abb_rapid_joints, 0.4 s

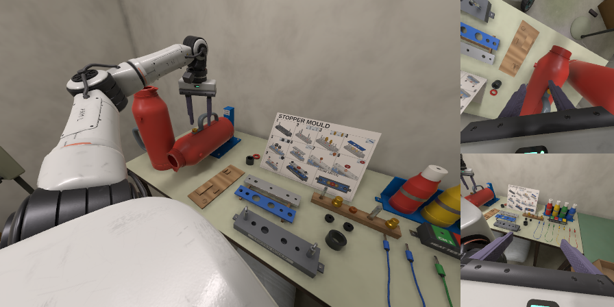R joints 120 125 -36 127 -30 100 4, 164 -332 458, 71 46 -53, 52 -85 -4, 128. L joints -21 104 34 73 -88 104 -138, 378 640 282, 1 12 -99, -80 60 7, 60. Torso joints 339. Base. Head 54 35. Camera 122 71 546, 48 66 -57, 81 -59 0
T_ROB_R: MoveAbsJ [120.5,125.1,-36.3,127.5,-30.3,99.7,4.2], vmax, fine, tool0;
T_ROB_R: g_MoveTo 128.0;
T_ROB_L: MoveAbsJ [-21.3,103.5,34.5,72.7,-88.5,103.8,-138.4], vmax, fine, tool0;
T_ROB_L: g_MoveTo 60.4;
Set_torso [339.4];
Set_base [0.0,0.0,0.0];
Set_head [54.0,35.0];

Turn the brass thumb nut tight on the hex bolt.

T_ROB_R: MoveAbsJ [120.5,125.1,-36.3,127.5,-30.3,99.6,4.1], vmax, fine, tool0;
T_ROB_L: MoveAbsJ [-17.5,103.3,33.8,88.4,-89.4,106.7,-124.3], vmax, fine, tool0;
Set_base [-0.1,0.0,0.0];
Set_head [53.9,35.0];
